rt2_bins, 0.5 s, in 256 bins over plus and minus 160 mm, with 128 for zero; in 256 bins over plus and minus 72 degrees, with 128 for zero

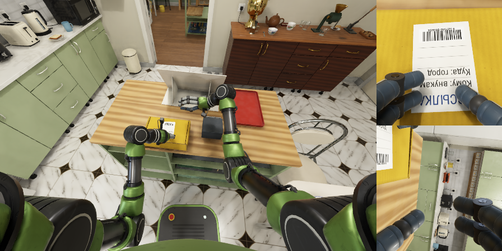R 628 33 199, 2 99 -16, -20 16 97, 30, tips 0 -24 146, 12 23 146, -12 23 146. L 511 128 99, 60 -3 -80, -18 -98 -10, 32, tips 0 25 145, 12 -24 146, -12 -24 147. Base. Head 0 54. Camera 106 0 745, 58 0 -81, 0 -100 0

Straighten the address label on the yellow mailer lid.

0 116 103 140 128 128 128 138 128 116 127 128 140 128 128 139 129 128 130 155 127 128 129 134 128 138 128 128 117 128 128 115 127 128 128 128 128 128
